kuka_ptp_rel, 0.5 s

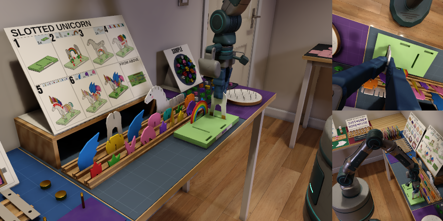R joints 28 37 109 1 34 -18, 488 -243 113, 0 1 -100, 18 98 1, 3. Torso joints 209. Base. Camera 245 666 471, 40 -82 -41, -90 -45 0

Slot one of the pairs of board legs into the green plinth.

PTP_REL {A1 0.01, A2 0.48, A3 0.33, A4 0.15, A5 -0.98, A6 -0.13}
GRIP(0.3)
